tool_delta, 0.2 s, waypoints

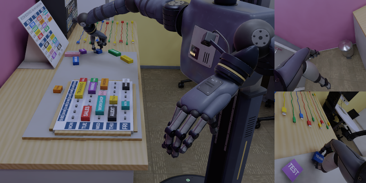R -210 606 1683, 0 100 0, 64 0 77, 17, tips 15 24 125, 15 69 126, 6 44 74, -10 40 66, -21 39 60. L 122 361 505, 0 100 0, 88 0 48, 96, tips 15 12 123, 21 -106 124, 4 -106 125, -13 -107 122, -28 -104 102. Base. Camera 638, 1 46 89, 100 -3 0

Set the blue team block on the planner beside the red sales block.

R500500500500500500484t501511497i502489497m500500497r500500497l501500497 L500500500 B500500500
